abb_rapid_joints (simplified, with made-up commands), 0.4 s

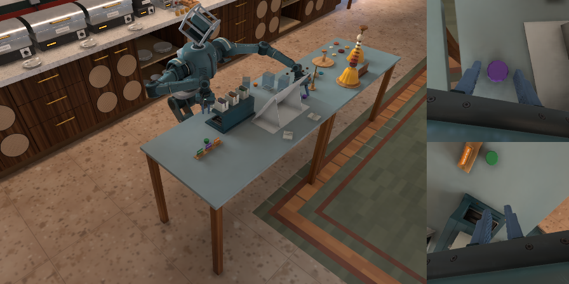R joints 115 68 -100 115 -77 98 93, 391 -304 182, 1 -1 -100, -71 -70 0, 22. L joints 80 60 -96 58 116 -42 -35, 630 473 21, 58 -23 -78, -35 -94 1, 56. Torso joints 294. Base. Camera 1575 -1440 1362, -53 53 -66, 72 69 -2
T_ROB_R: MoveAbsJ [114.7,67.7,-99.8,114.9,-76.5,98.0,92.7], v10, fine, tool0;
T_ROB_R: g_MoveTo 22.5;
T_ROB_L: MoveAbsJ [80.3,59.9,-95.7,57.5,115.9,-41.7,-35.4], v10, fine, tool0;
T_ROB_L: g_MoveTo 56.0;
Set_torso [294.4];
Set_base [0.0,0.0,0.0];

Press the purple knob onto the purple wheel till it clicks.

T_ROB_L: g_MoveTo 13.7;
Set_base [0.1,0.0,0.0];
